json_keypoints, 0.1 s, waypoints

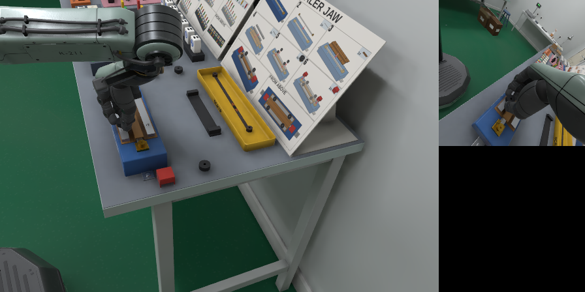R 529 -106 884, 0 0 -100, -17 99 0, 13, tips 20 41 147, 31 72 149, 7 72 149, -13 52 68. Base. Camera 375 -690 1361, 42 61 -68, 86 -51 7
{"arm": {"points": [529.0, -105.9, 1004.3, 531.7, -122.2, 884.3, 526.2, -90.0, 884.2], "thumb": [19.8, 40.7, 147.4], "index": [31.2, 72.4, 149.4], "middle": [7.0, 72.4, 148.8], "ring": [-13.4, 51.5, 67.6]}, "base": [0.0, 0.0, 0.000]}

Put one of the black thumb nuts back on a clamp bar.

{"arm": {"points": [529.6, -105.8, 1001.2, 531.1, -115.8, 881.2, 527.7, -96.0, 881.2], "thumb": [21.8, 63.8, 138.6], "index": [28.8, 60.2, 145.2], "middle": [7.5, 61.0, 143.6], "ring": [-13.4, 50.8, 68.0]}, "base": [0.1, 0.0, 0.000]}
